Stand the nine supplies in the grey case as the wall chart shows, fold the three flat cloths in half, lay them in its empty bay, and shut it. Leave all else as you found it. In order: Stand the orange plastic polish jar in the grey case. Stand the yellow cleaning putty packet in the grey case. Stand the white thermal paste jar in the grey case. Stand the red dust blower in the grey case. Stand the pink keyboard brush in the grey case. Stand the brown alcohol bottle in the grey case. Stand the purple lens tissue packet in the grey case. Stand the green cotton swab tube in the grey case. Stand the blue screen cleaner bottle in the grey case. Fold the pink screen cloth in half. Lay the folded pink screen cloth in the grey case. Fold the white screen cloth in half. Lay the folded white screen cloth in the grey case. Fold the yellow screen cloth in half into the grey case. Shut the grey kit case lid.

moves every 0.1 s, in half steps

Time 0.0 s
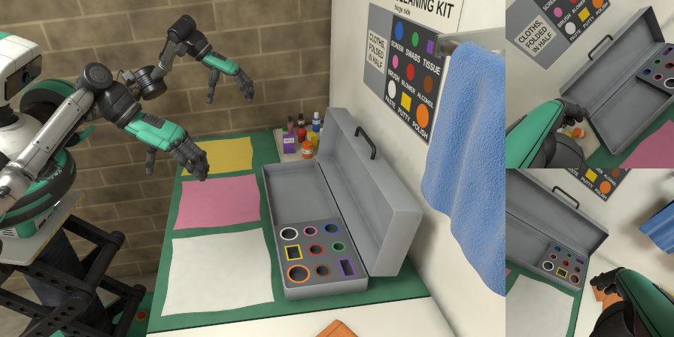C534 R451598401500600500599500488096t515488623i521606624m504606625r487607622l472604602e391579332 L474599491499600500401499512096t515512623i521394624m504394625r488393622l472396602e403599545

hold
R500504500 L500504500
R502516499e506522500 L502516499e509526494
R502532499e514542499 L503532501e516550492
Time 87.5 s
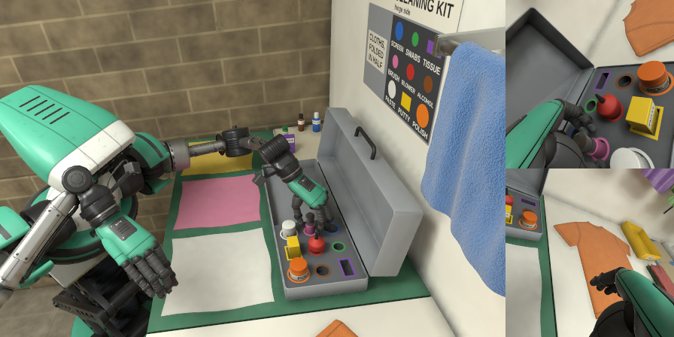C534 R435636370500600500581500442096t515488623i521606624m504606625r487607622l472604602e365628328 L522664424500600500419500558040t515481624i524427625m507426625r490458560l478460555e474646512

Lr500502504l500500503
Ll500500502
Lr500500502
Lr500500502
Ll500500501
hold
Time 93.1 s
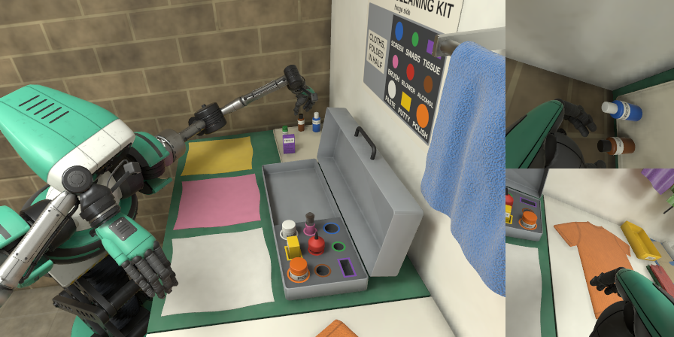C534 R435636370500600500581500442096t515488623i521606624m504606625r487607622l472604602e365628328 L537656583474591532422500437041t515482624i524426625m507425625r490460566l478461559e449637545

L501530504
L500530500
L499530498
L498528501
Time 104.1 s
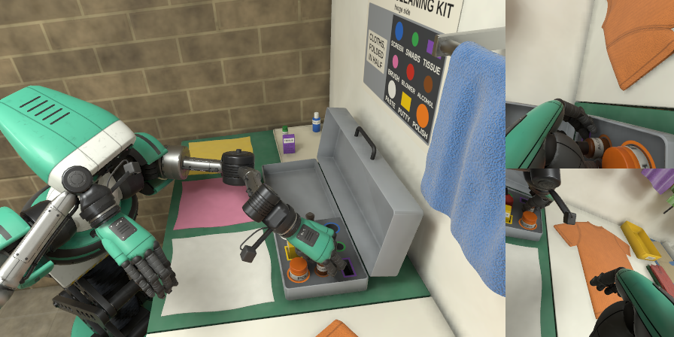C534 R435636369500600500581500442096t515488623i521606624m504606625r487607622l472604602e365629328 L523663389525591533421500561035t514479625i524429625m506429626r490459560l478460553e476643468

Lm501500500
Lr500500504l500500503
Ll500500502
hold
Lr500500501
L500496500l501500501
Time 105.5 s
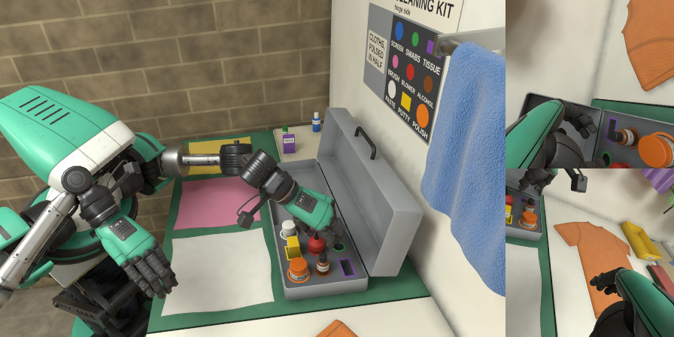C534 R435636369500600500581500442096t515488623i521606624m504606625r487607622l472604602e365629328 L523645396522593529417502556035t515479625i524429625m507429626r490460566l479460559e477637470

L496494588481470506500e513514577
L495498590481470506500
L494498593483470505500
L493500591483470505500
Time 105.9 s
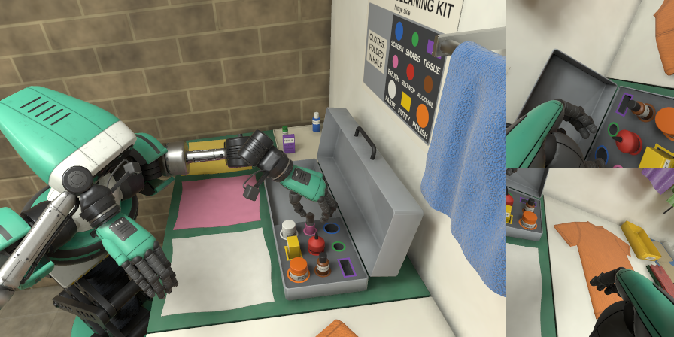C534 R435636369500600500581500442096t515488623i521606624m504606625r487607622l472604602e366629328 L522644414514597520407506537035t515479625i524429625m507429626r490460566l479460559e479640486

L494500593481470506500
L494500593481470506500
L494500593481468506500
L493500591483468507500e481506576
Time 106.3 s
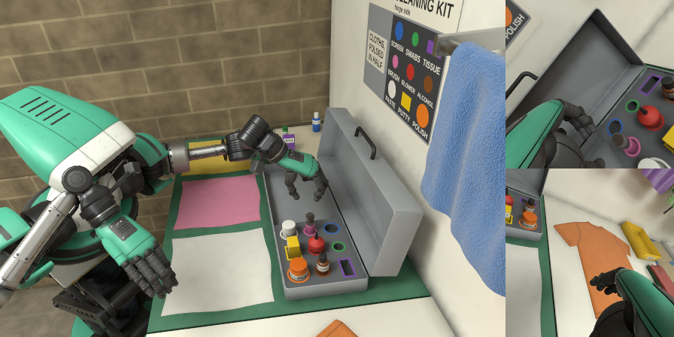C534 R435636370500600500581500442096t515488623i521606624m504606625r487607622l472604602e365629328 L520644432509599508401507515035t515479625i524429625m507429626r490460566l479460559e477644502

L493500591483470507500
L492498594481470506500
L492502594481470506500
L493500591483470505500
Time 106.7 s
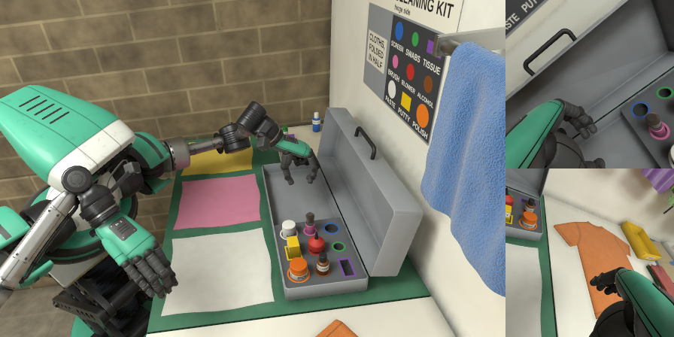C534 R435636370500600500581500442096t515488623i521606624m504606625r487607622l472604602e365628328 L519644451505600495400504493035t515479625i524429625m507429626r490460566l479460559e471645519

L494500588483470505500
L495500584484470504500
L497502579490468502500
L497502574495466498500
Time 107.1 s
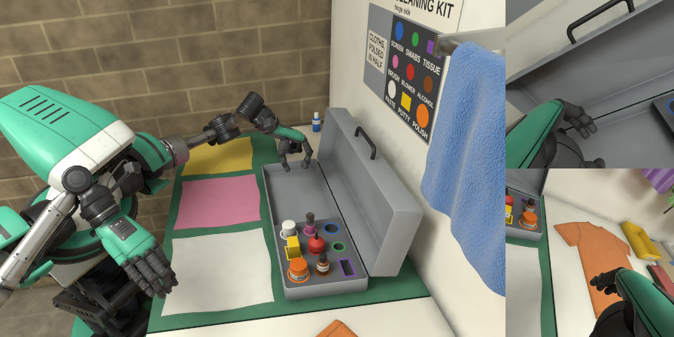C534 R435636370500600500581500442096t515488623i521606624m504606625r487607622l472604602e365628328 L518645468505599486404500470035t515479625i524429625m507429626r490460566l479460559e462642534

L498502572497464497500
L499502569497464497500
L499504569497466497500
L499504569496466495500
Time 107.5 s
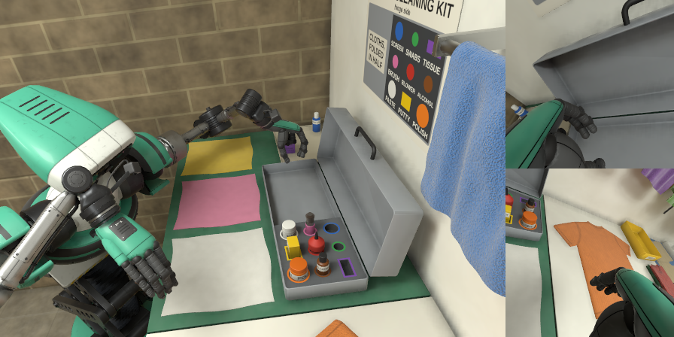C534 R435636369500600500581500442096t515488623i521606624m504606625r487607622l472604602e365628328 L518645482511598485415502447035t515479625i524429625m507429626r490460566l479460559e453638542

L499504569496466495500
L501504568497464497500e465486525
L501504568497464497500e471490518
L501504566497464497500
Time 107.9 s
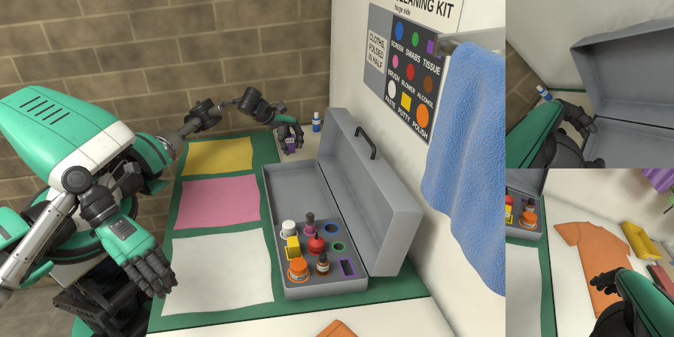C534 R435636369500600500581500442096t515488623i521606624m504606625r487607622l472604602e365629328 L519647497518597485431502428035t515479625i524429625m507429626r490460566l479460559e445634548

L499502567496466495500
L497504568496466495500
L499504569497464497500
L501504568497464497500
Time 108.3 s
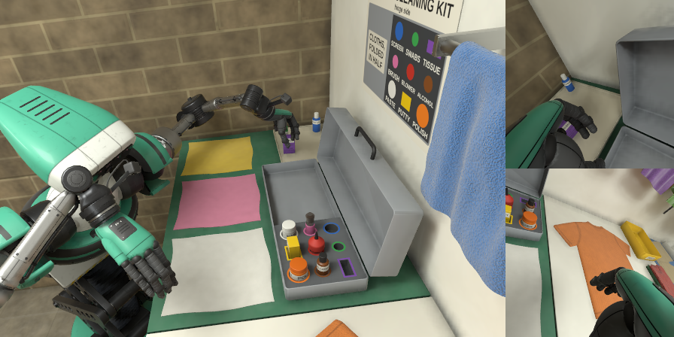C534 R435636370500600500581500442096t515488623i521606624m504606625r487607622l472604602e365629328 L519647511525596488451501413035t515479625i524429625m507429626r490460566l479460559e438631552

L501504568497464497500
L499506569496466495500
L498510572497466497500
L499514574499466498500
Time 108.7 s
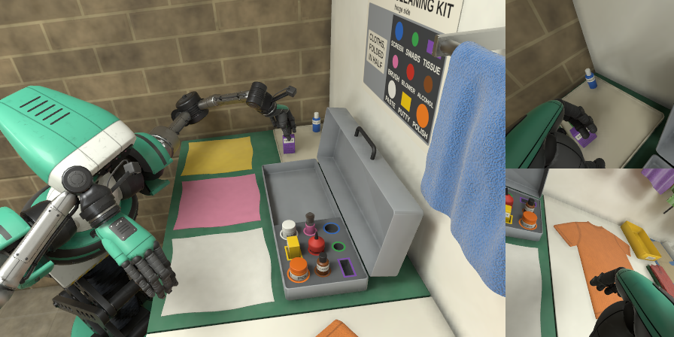C534 R435636370500600500581500442096t515488623i521606624m504606625r487607622l472604602e365629328 L519649525530595492475499403035t515479625i524429625m507429626r490460566l479460559e433629554

L499516569500468500500
L500518560500474500500
L499514546500480500500
L498510533500486500500
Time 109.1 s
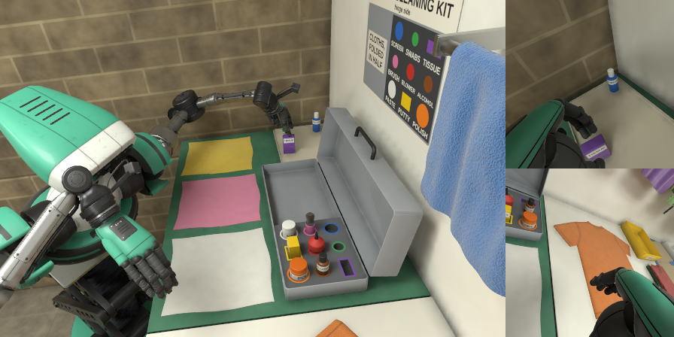C534 R435636370500600500581500442096t515488623i521606624m504606625r487607622l472604602e365629328 L519652538531595497494499400035t515479625i524429625m507429626r490460566l479460559e430627554

hold
hold
L500498500
hold
L498500501
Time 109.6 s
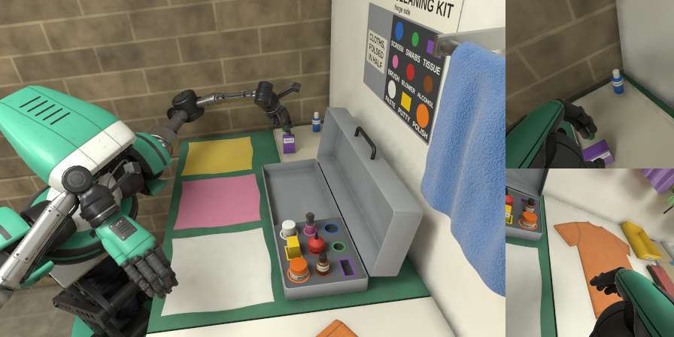C534 R435636370500600500581500442096t515488623i521606624m504606625r487607622l472604602e365629328 L519653540531595498497499400035t515479625i524429625m507429626r490460566l479460559e430627554

L498506501502498499500
L497510503
L497518503
L497522503
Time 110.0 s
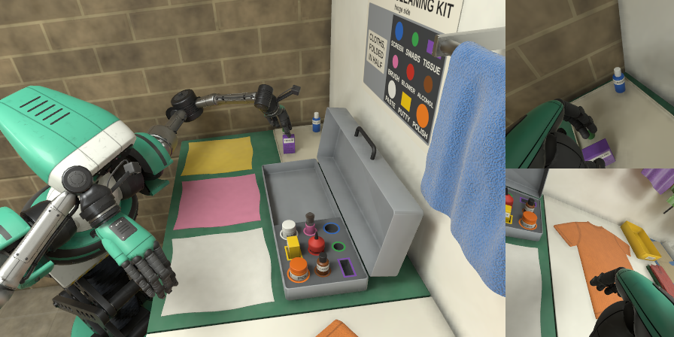C534 R435636370500600500581500442096t515488623i521606624m504606625r487607622l472604602e365629328 L519656541531595499498500400035t515479625i524429625m507429626r490460566l479460559e429627555

L498526501501500502500
L500526500
L500522500
L500514500
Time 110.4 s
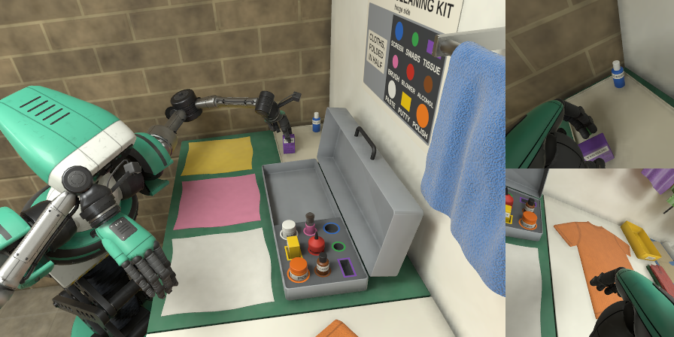C534 R435636370500600500581500442096t515488623i521606624m504606625r487607622l472604602e365629328 L519661541530595500498500400035t515479625i524429625m507429626r490460566l479460559e428627555

hold
hold
Lt500498500m500501500
Lt500493500i500505500m500506500
hold
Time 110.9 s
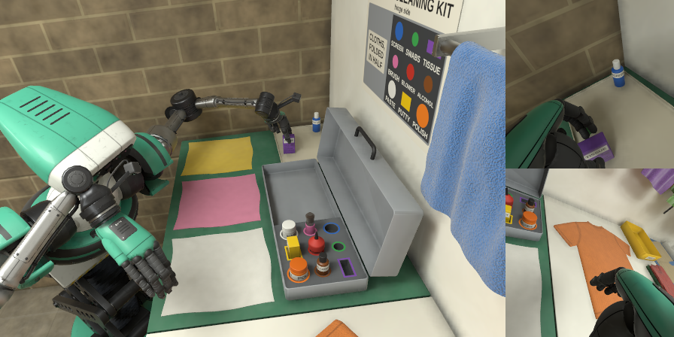C534 R435636370500600500581500442096t515488623i521606624m504606625r487607622l472604602e365629328 L519661541530595500498500400031t515476625i524430625m507431626r490460566l479460559e428627555

Lt500494500i500505500m500506500
Lt500494500i500505500m500506500
Lt500495500i500505500m500506500
Lt500494500i500505500m500506500
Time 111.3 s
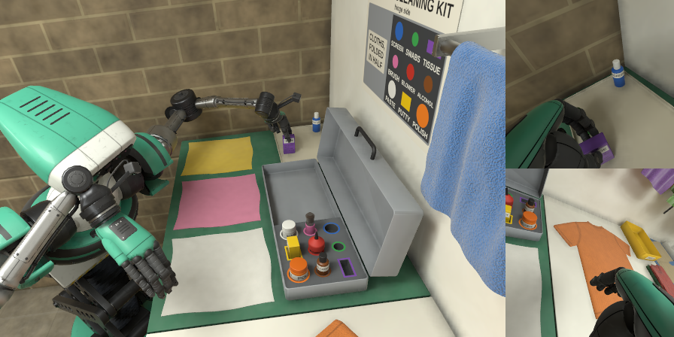C534 R435636370500600500581500442096t515488623i521606624m504606625r487607622l472604602e365629328 L519661541530595500498500400016t515469625i524437625m507438626r490460566l479460559e428627555

Lt500499499i500505500m500501499
Lt500496499i500501500m499503499
Lt501491497i499502499m499505498r500500499l500500499
Lt501486496i499504498m499507497r500500497l500500497
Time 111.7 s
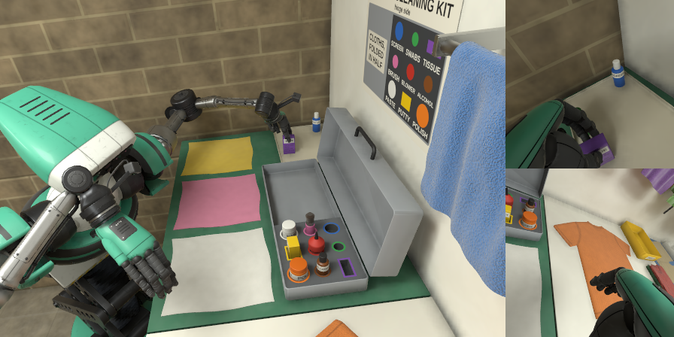C534 R435636370500600500581500442096t515488623i521606624m504606625r487607622l472604602e365629328 L519661541530595500498500400015t515469625i524438626m506440626r490460566l479460559e428627555

Lt501486496i499505498
Lr500500497l501500498
Lr500500497l501499498
Ll500500498
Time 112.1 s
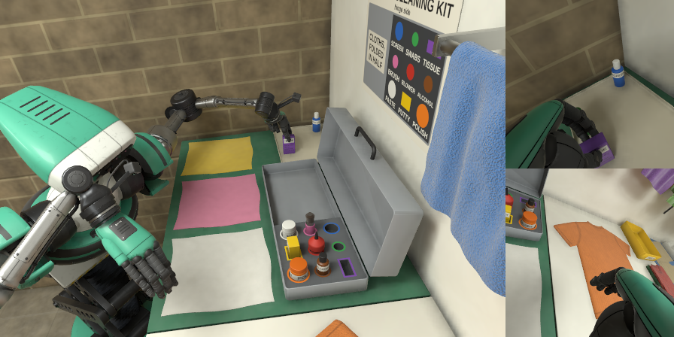C534 R435636370500600500581500442096t515488623i521606624m504606625r487607622l472604602e365629328 L519661541530595500498500400013t515468625i524439625m506440626r490460562l479460556e428627555

Lr500500497l500500498
L498490501
L498476501r500499497l500499498
L500458500499500498500
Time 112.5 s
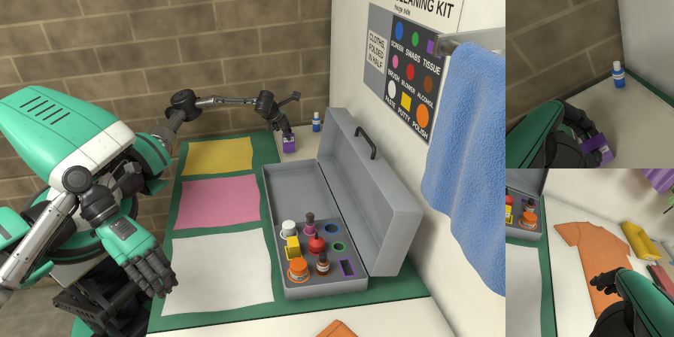C534 R435636370500600500581500442096t515488623i521606624m504606625r487607622l472604602e365629328 L518659541530595500498500400013t515468625i524439625m506440626r490460559l479460553e428626555

L499444498
L499444487500506500500r500499498l500499498e507486495
L501452470500516500500e500474494
L502468452500526500500e499480496
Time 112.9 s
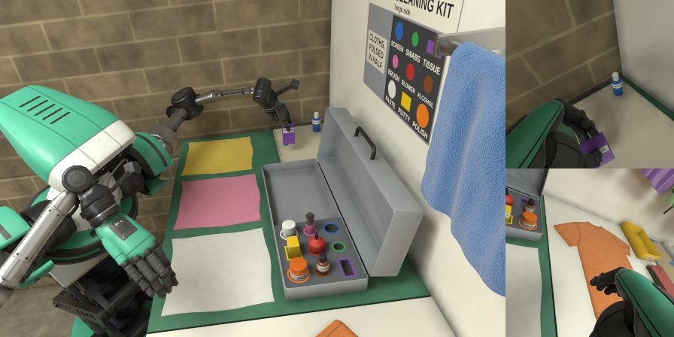C534 R435636370500600500581500442096t515488623i521606624m504606625r487607622l472604602e365628328 L519648538531595498493500400013t515468625i524439625m506440626r490458556l478458551e429624554

L502484439500532500500t500487496r499498499
L502492435499534498500
L502494435499536498500
L502494435500536500500
